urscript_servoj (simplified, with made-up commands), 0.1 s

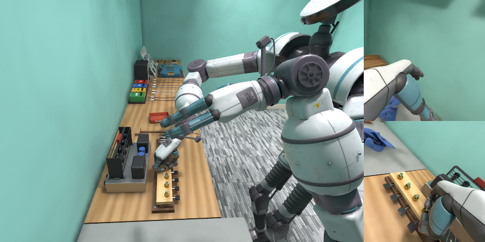R joints 87 38 -97 108 35 -59 67, 673 -20 49, 0 0 -100, 94 33 0, 7, tips 24 39 132, 27 78 134, 9 54 90. L joints 51 40 2 133 37 -94 90, 660 297 507, 60 -57 -56, -71 -70 -5, 119, tips 21 14 152, 30 -130 154, 6 -130 154. Torso joints 523. Base. Camera 764 724 738, -18 -85 -49, -98 19 3
right: servoj([1.5238, 0.6609, -1.6845, 1.8838, 0.6108, -1.0344, 1.1720])
right: rq_move(240)
right: set_thumb([0.024, 0.039, 0.132])
right: set_index([0.027, 0.078, 0.134])
right: set_middle([0.009, 0.054, 0.090])
left: servoj([0.8891, 0.7034, 0.0310, 2.3274, 0.6373, -1.6487, 1.5752])
left: rq_move(0)
left: set_thumb([0.021, 0.014, 0.152])
left: set_index([0.030, -0.130, 0.154])
left: set_middle([0.006, -0.130, 0.154])
set_torso([0.523])
set_base([0.000, 0.000, 0.0000])

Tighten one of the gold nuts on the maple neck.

right: servoj([1.5375, 0.6720, -1.6965, 1.8796, 0.6403, -0.9763, 1.1142])
right: rq_move(234)
right: set_thumb([0.024, 0.036, 0.134])
right: set_index([0.026, 0.080, 0.136])
right: set_middle([0.009, 0.054, 0.093])
left: servoj([0.8905, 0.7039, 0.0309, 2.3277, 0.6376, -1.6496, 1.5755])
set_base([0.000, 0.000, 0.0001])
